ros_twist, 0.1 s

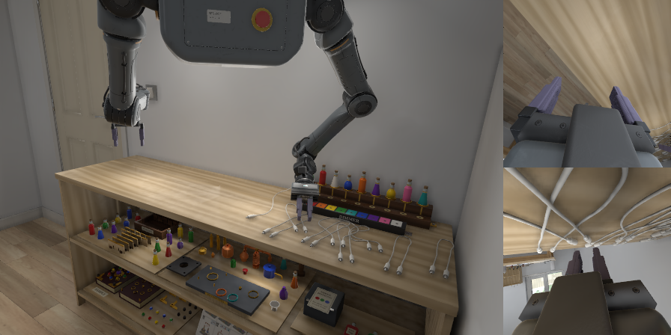R 68 -267 46, -77 27 -58, -33 -95 -1, 23. L 545 348 206, 0 0 -100, 0 -100 0, 94. Base. Camera -800 120 479, 94 -22 -28, -21 -98 3

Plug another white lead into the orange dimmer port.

right_twist: {linear: {x: 0.005, y: -0.007, z: -0.010}, angular: {x: 0.00, y: 0.00, z: 0.00}}
right_gripper: {position: 0.023}
left_twist: {linear: {x: 0.000, y: 0.000, z: 0.000}, angular: {x: 0.00, y: 0.00, z: 0.00}}
left_gripper: {position: 0.094}
cmd_vel: {linear: {x: 0.000, y: 0.000}, angular: {z: 0.00}}
